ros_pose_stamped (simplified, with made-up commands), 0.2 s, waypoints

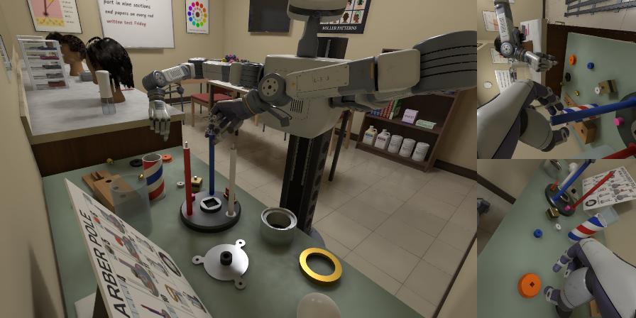R 420 -380 107, 6 -3 -100, 37 93 0, 15, tips 15 25 124, 16 68 125, 6 43 74, -10 40 66, -22 39 59. L 476 -35 214, 64 -30 -71, 42 91 0, 28, tips 15 -25 124, 24 -68 125, 6 -69 125, -10 -40 66, -22 -40 59. Base. Camera 932 446 470, -69 -58 -44, -66 75 5
right_pose: {position: {x: 0.4203, y: -0.3797, z: 0.1066}, orientation: {x: 0.191, y: 0.981, z: -0.009, w: 0.035}}
right_gripper: {position: 0.0152}
right_thumb: {thumb_x: 0.0153, thumb_y: 0.0254, thumb_z: 0.1240}
right_index: {index_x: 0.0156, index_y: 0.0680, index_z: 0.1252}
right_middle: {middle_x: 0.0062, middle_y: 0.0433, middle_z: 0.0739}
right_ring: {ring_x: -0.0101, ring_y: 0.0404, ring_z: 0.0659}
right_little: {little_x: -0.0218, little_y: 0.0391, little_z: 0.0593}
left_pose: {position: {x: 0.4755, y: -0.0345, z: 0.2137}, orientation: {x: 0.198, y: 0.903, z: -0.082, w: 0.373}}
left_gripper: {position: 0.0283}
left_thumb: {thumb_x: 0.0154, thumb_y: -0.0252, thumb_z: 0.1243}
left_index: {index_x: 0.0236, index_y: -0.0684, index_z: 0.1253}
left_middle: {middle_x: 0.0061, middle_y: -0.0686, middle_z: 0.1253}
left_ring: {ring_x: -0.0100, ring_y: -0.0402, ring_z: 0.0659}
left_little: {little_x: -0.0215, little_y: -0.0395, little_z: 0.0586}
base: {forward: 0.0000, left: 0.0000, turn_left: 0.000}

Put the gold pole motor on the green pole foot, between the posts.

right_thumb: {thumb_x: 0.0154, thumb_y: 0.0258, thumb_z: 0.1240}
right_index: {index_x: 0.0154, index_y: 0.0681, index_z: 0.1252}
right_middle: {middle_x: 0.0061, middle_y: 0.0436, middle_z: 0.0735}
right_ring: {ring_x: -0.0102, ring_y: 0.0408, ring_z: 0.0658}
right_little: {little_x: -0.0216, little_y: 0.0392, little_z: 0.0593}
left_pose: {position: {x: 0.4754, y: -0.0361, z: 0.2277}, orientation: {x: 0.202, y: 0.902, z: -0.084, w: 0.373}}
left_gripper: {position: 0.0282}
left_thumb: {thumb_x: 0.0153, thumb_y: -0.0249, thumb_z: 0.1240}
left_index: {index_x: 0.0234, index_y: -0.0688, index_z: 0.1253}
left_middle: {middle_x: 0.0061, middle_y: -0.0690, middle_z: 0.1251}
left_ring: {ring_x: -0.0101, ring_y: -0.0402, ring_z: 0.0658}
left_little: {little_x: -0.0217, little_y: -0.0395, little_z: 0.0583}
